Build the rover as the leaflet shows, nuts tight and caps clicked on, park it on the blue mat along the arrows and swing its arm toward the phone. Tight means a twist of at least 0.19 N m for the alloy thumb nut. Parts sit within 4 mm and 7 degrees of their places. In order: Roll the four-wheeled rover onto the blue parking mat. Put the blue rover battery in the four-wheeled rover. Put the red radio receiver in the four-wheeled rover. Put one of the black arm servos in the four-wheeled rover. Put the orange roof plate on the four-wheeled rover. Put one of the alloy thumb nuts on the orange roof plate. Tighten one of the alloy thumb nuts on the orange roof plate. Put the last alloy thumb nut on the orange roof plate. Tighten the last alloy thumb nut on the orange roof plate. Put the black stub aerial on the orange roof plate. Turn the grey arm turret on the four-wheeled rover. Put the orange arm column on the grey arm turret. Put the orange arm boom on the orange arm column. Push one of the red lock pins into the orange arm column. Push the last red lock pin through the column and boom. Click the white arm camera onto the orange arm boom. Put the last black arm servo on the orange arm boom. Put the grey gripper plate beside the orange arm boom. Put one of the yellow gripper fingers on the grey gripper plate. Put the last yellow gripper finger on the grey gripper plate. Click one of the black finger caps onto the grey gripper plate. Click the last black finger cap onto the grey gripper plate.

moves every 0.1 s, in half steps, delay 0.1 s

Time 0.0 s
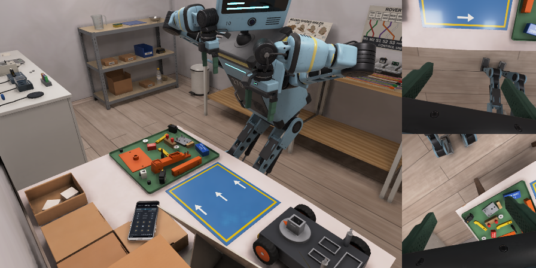C531 R506602561504600500536499407110e464562624 L547614474500600501451499587110e624569475

hold
R500496500e497506495 L500496500
R502484500e492512487 L500484500e502482502
R502468500e490506482 L500468500e503466505
R500454502500500502500e494494485 L500454500500500502500e505452507
R500446502e500484486 L502446500e505444509
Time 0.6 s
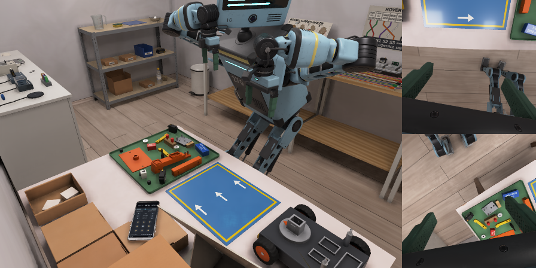C531 R507597561504600500536499407110e463563622 L547609474499600501451499587110e624565475

R502444500e504476488 L502444500e504442511
R502452500498500500500e505474495 L502450500498500502500e503446509
R502458500e504472499 L500458502e503448507
R502456500500500502500e508468499 L500456502e503444507
R500456500e510466499 L502456500e503442509
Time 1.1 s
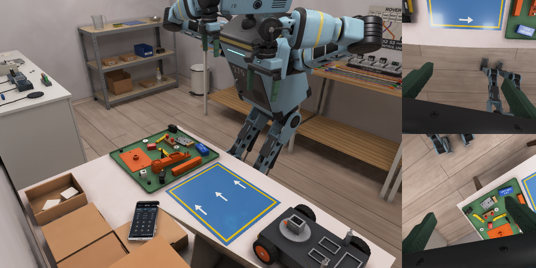C531 R507583561503600499536498407110e463557620 L547595474498600500451499587110e625550478

R500458500e510466503 L502456500e503442509
R502458500e512466504 L500458500e501442508
R500460500e513468506 L500460500e501442510
R498466500e513474506 L500466500e499444510
R496476497500500498500e513482508 L498476498500500498500e495446507
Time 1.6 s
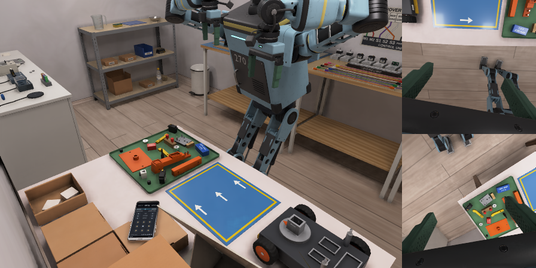C531 R507571561502600499536499407110e467548620 L548584474498600500451499587110e625534480

R497490495501500496500e511494506 L496490497e491458505
R494504497e504506501 L496504497502500498500e492482501
Le494500497
hold
hold
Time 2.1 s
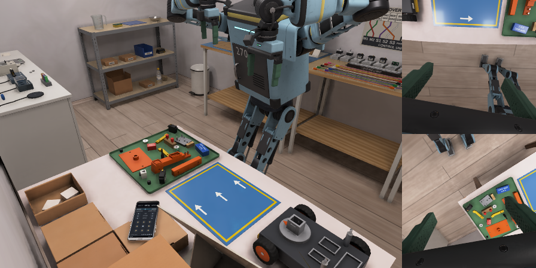C531 R506570561504600500536499407110e469547621 L547583474500600501451499587110e623526481

hold
hold
B502503501
B504507502
B506511504
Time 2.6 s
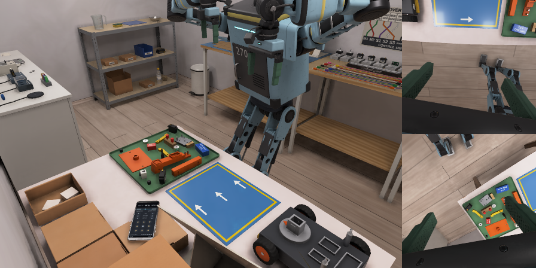C531 R506570560504600500536498407110e469546621 L547582473499600501451499587110e624526480

B508515505
B510519506
B512522507
B514525508
B516528509
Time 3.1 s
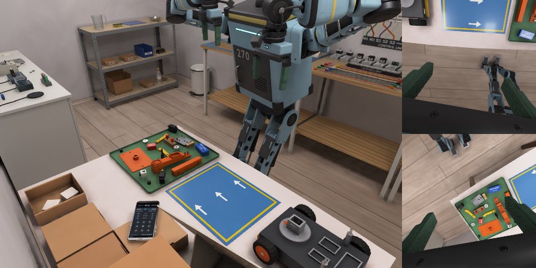C531 R508570546504600500538498408110e469546605 L551582460499600501449499586110e628526469

B517531510
B518533511
B519535511
B520536512
B520537512
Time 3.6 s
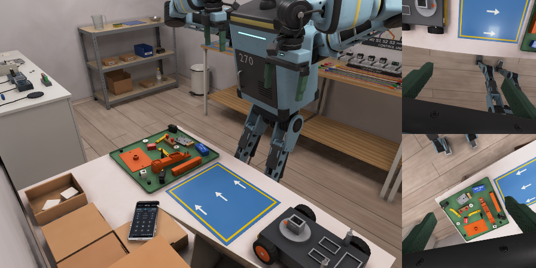C531 R510570525504600500542498409110e469546586 L556582440499600501446499584110e632526454

B521538513
B521539513
B521539513
B521539512
B521538512
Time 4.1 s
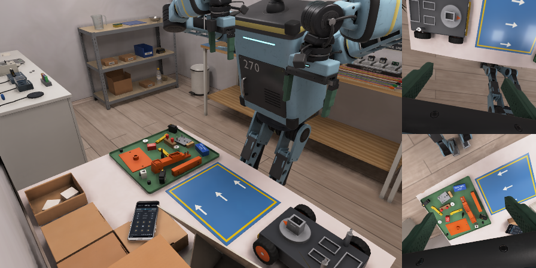C531 R515570495504600500546498411110e471546551 L566582413499600501441499581110e642526429

B520536512
B519535511
B518533510
B517531510
B515528509
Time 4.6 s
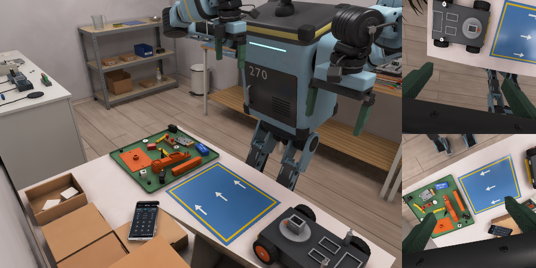C531 R520570473504600500550498413110e473546530 L573582394499600501438499579110e648526414

B514525508
B512521507
B510518506
B508515505
B506511504
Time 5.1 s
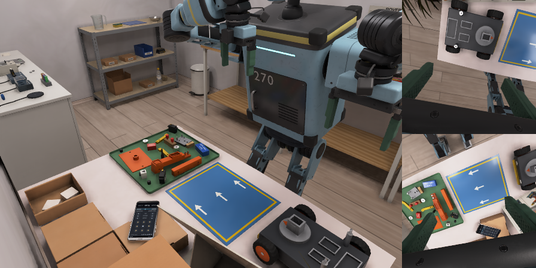C531 R524570457504600501552498415110e476546510 L580582379499600501436499577110e654526400

B504507503
hold
hold
hold
hold
